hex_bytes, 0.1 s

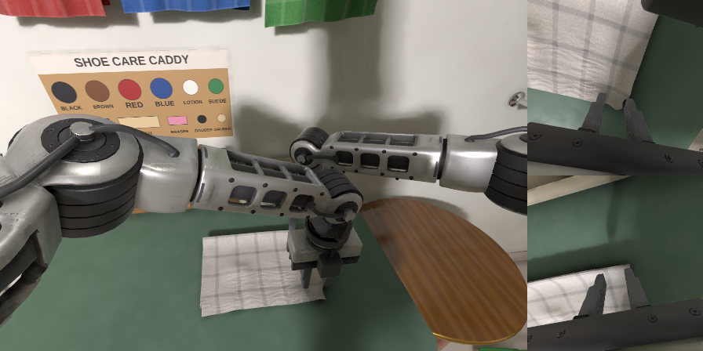R 84 445 395, 0 100 0, 99 0 13, 29. L 98 446 265, 0 100 -1, 99 0 13, 29. Base. Head -10 37. Camera 1264, 0 60 80, 100 0 0

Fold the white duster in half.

7F580E83D7FD81A801BD17FE80483F800800800BCA800800800800800
